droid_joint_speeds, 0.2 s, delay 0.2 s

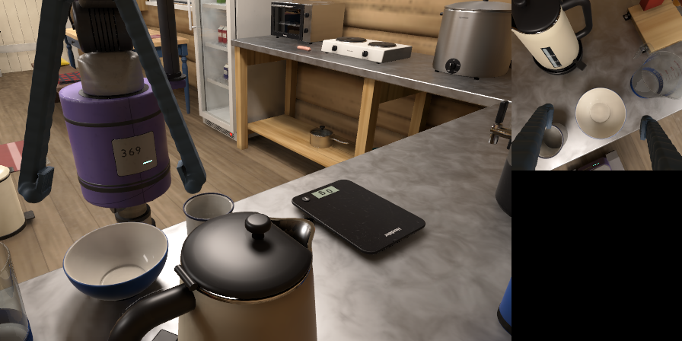R joints 16 22 109 -3 39 16, 677 -205 167, 15 -8 -99, -50 -87 0, 190. Torso joints 196. Camera 1178 -329 436, -72 53 -45, 59 80 0

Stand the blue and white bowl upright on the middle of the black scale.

[-0.01, 0.02, 0.05, -0.05, -0.10, 0.14, 0.00, 0.000]
